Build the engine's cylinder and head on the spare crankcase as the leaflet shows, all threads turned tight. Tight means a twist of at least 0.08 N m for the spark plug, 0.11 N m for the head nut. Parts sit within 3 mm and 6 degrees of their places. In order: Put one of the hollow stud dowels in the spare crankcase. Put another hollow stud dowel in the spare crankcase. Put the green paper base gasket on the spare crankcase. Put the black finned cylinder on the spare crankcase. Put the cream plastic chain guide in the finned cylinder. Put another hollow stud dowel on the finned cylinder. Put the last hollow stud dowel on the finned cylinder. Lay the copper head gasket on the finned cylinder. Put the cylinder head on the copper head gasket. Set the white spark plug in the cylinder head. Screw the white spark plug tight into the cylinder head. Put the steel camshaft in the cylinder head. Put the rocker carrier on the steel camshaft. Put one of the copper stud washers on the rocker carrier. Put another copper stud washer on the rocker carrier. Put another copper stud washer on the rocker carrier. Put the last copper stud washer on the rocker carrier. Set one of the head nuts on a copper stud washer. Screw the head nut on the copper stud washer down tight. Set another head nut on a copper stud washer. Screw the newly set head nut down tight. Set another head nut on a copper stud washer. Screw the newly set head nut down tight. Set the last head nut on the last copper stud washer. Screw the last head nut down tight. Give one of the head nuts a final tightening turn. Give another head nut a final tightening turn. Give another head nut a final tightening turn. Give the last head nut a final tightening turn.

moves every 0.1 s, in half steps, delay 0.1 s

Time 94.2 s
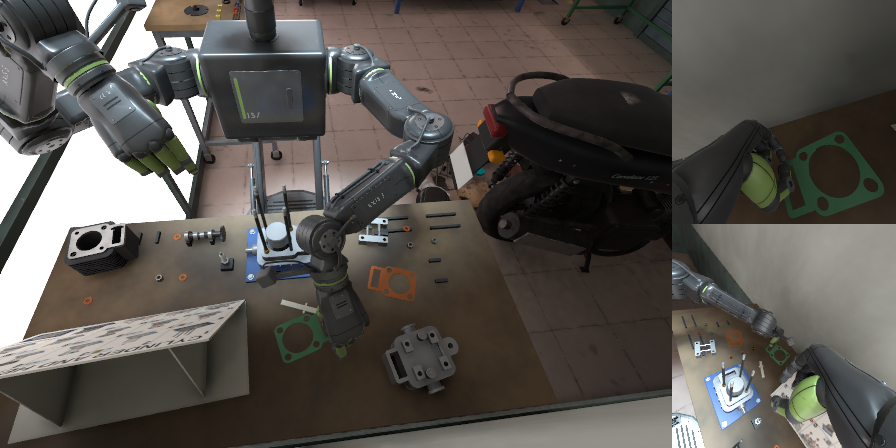C556 R441588340521597516564499423011t515528624i516564626m506543574r490540566l479539559e364595367 L500653292494600492455504589000t517465607i519447608m507454562r490458556l478458551e546601373

L478420574501514502500
L477420577503514500500
L476422578502514499500t501488493i501505498
L475422576500514500500t501489494i501504500
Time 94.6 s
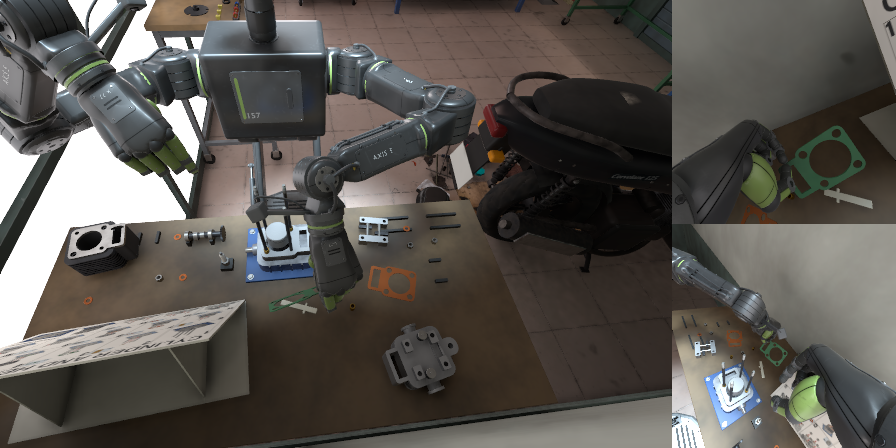C556 R442588340521597515564499423011t515528624i516564626m506543574r490540566l479539559e364595367 L495636307493600493465505593000t518465608i520452604m507455562r490457556l478458551e553591379

L475422576501514502500t501491496i501506498e515458526
L476422575501514502500
L486450548503510500500t501491496
Li501507496
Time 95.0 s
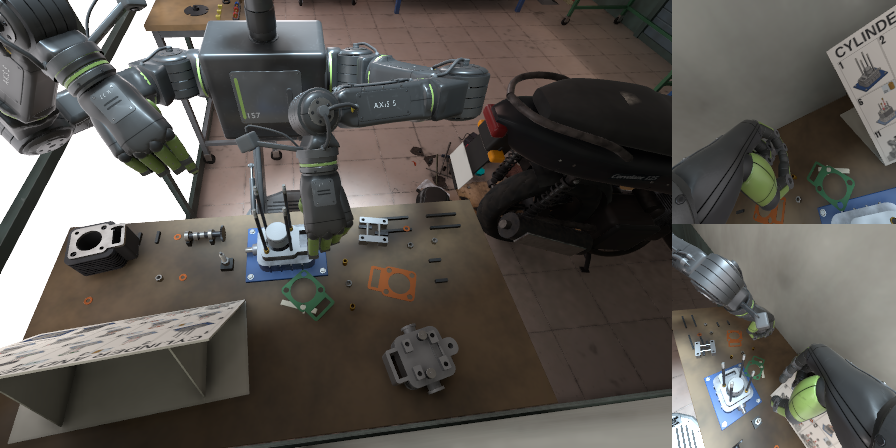C556 R442588340521597516564499423011t515528624i516564626m506543574r490540566l479539559e364595367 L490619323492599493474505597000t518461606i520451606m507455562r490457556l478458551e556582385

L498500501
L500500500500500500500i501507496
Lt501496498i501502499m500499498r499499498l500499499
Lt500499499i500499500m500501500r499500500l501500500
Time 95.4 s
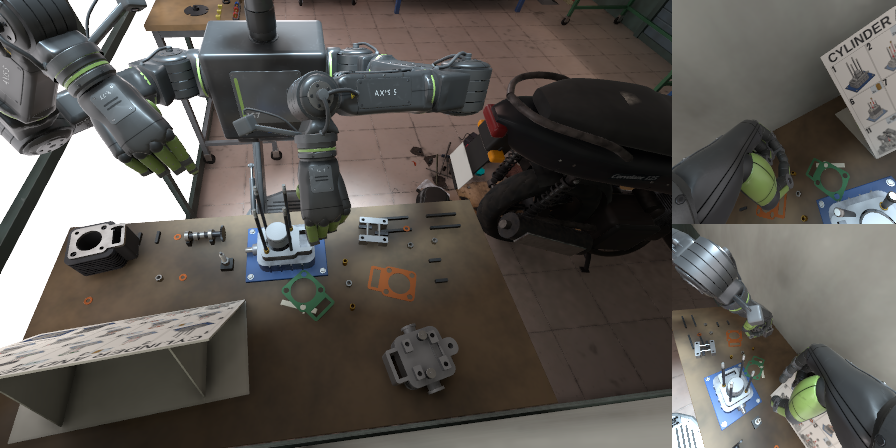C556 R442588340521597516564499423011t515528624i516564626m506543574r490540566l479539559e364595367 L490617325493600494476504597000t517461606i520451607m507455562r490457556l478458551e556582385

L501500502500502500500m500501502r500500501l500501501
L503510500500508500500t500502499i499495500m500501505r501503503l500500503
R501498504 L508524497500514500500t500507501i499490501m500501509r500502505l500500505
L511536494500522500500t500509501i498487501m499500508r500501506l501502505
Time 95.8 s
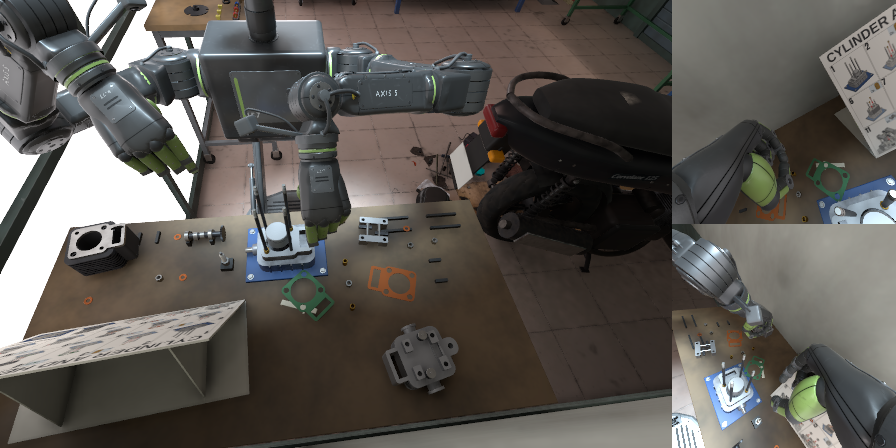C556 R441588340521597515564498423011t515528624i516564626m506543574r490540566l479539559e364595367 L490618325492600494479504598000t517462606i520449607m507455564r490458556l478458551e557582385

L513544490501530502500t500507501m499500506r500501505l501502504
L514550489501534502500m500500504r500500502l500501502
L514552489500534500500r500500502l500500502
L513552490500534500500r500500502
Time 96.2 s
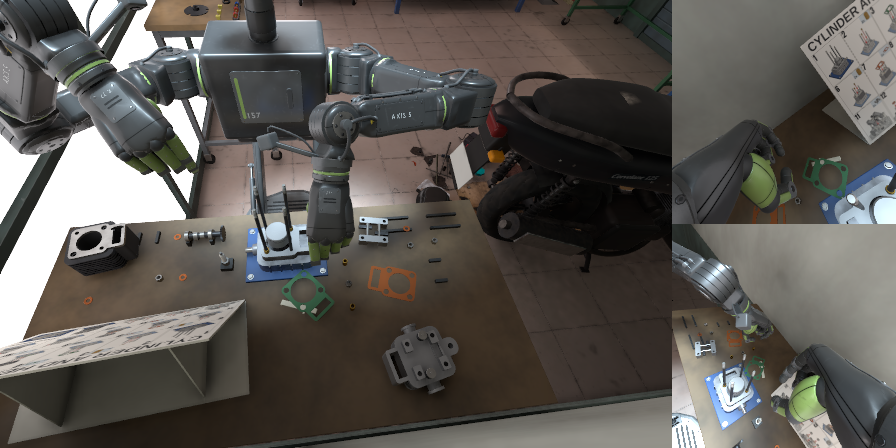C556 R442588340521597515564499423011t515528624i516564626m506543574r490540566l479539559e364595367 L492628323491600497499503600009t517470607i518436608m506456573r490460562l478460557e563590387

L513554490501534502500t500499500
L514554489501534502500i500501500r500500502l500500501e518532511
L514554489500534500500r500500502
L513552490500534500500
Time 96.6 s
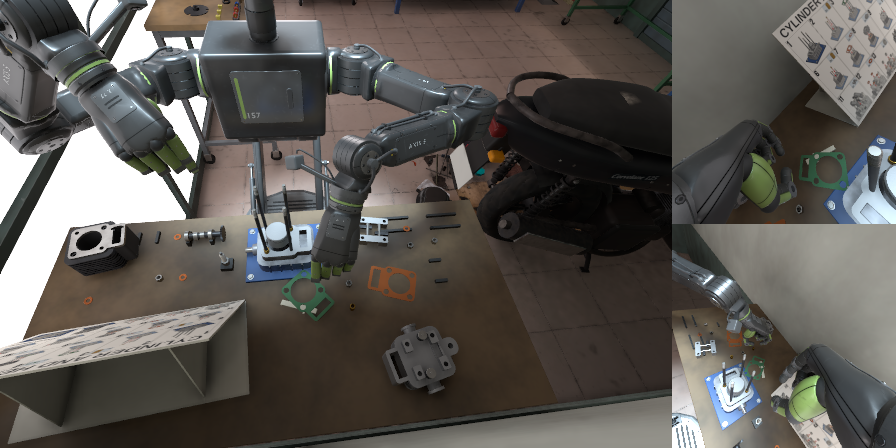C556 R442588340521597515564499423011t515528624i516564626m506543574r490540566l479539559e364595367 L495640321490599500525502597009t517470607i518436608m507456574r490460565l478460558e568599389

L513552490501534502500l501501501
L513552490501534502500
L511552492498532501500
L510550493498532501500
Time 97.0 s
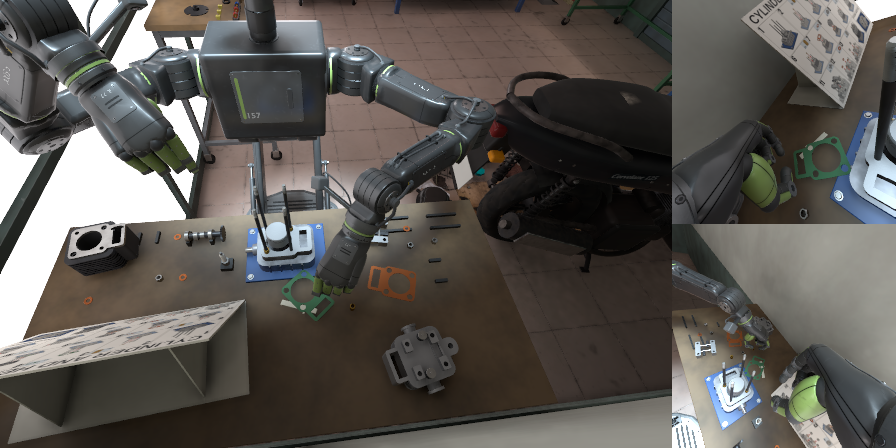C556 R442588340521597515564499423011t515528624i516564626m506543574r490540566l479539559e364595367 L498652318490599504549502587008t517469607i518437608m507456574r490460566l479461560e570606390

L508546494500530500500
L505540496500524500500
L503534498500516500500
L503526500
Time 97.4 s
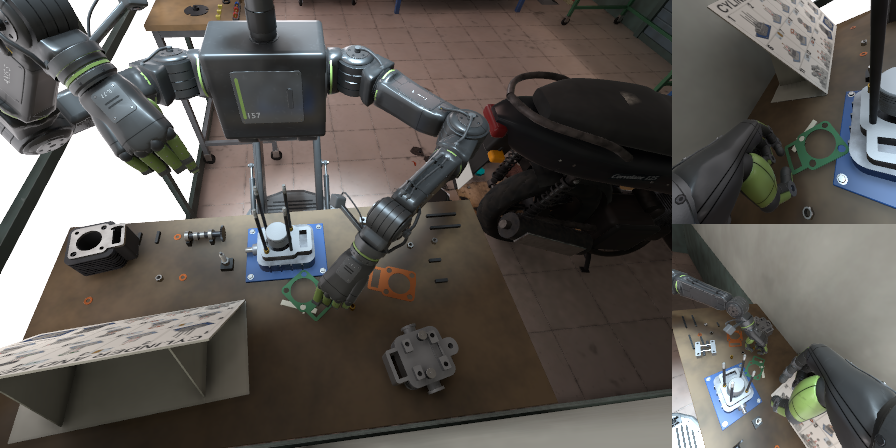C556 R442588340521597515564499423011t515528624i516564626m506543574r490540566l479539559e364595367 L499662317490599506566503575008t517469607i518437608m507456574r490460566l479461560e569613389

L500520503
Le499498498
hold
hold
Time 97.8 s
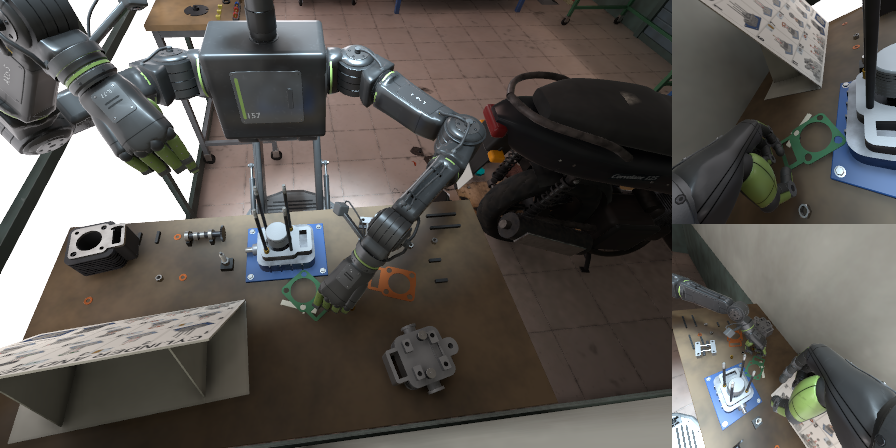C556 R442588340521597515564499423011t515528624i516564626m506543574r490540566l479539559e364595367 L500667317490599506568503573008t517469607i518437608m507456574r490460566l479461560e569615389

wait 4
L498498501
hold
hold
L498506501
L497514500
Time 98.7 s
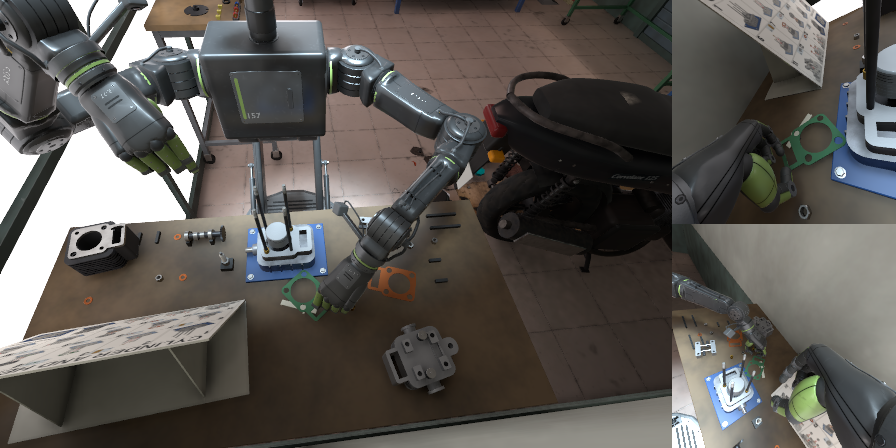C556 R442588340521597515564499423011t515528624i516564626m506543574r490540566l479539559e364595367 L499667317490599506568503573008t517469607i518437608m507456574r490460566l479461560e569615389

L497522500498500501500
L498526501
L500524503
L498520501t500495500i500505500
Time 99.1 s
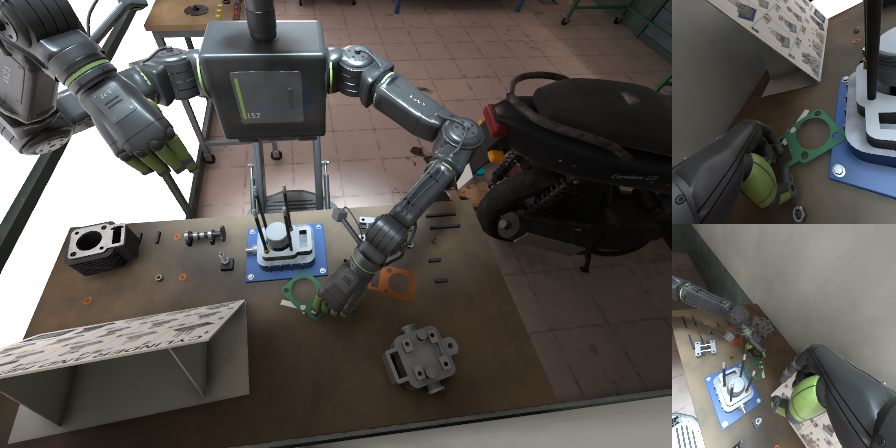C556 R442588340521597515564499423011t515528624i516564626m506543574r490540566l479539559e364595367 L499672316489599505568503573008t517469607i518437608m507456574r490460566l479461560e569617389

L498512501
L498506501i500505500
L500502503i500505500
Li501505500
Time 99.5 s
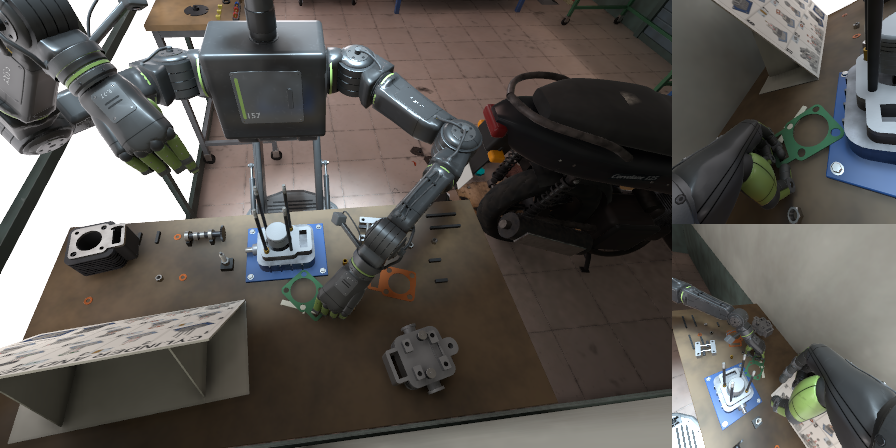C556 R442588340521597515564499423011t515528624i516564626m506543574r490540566l479539559e364595367 L499675316489599505568503573001t517464607i518442608m507456574r490460566l479461560e568619389

Lt500499500i501505500
Lt500498499i501505499
Lt500500499i500502499
Lt501496497i501504497m500500498r500500498l500500498
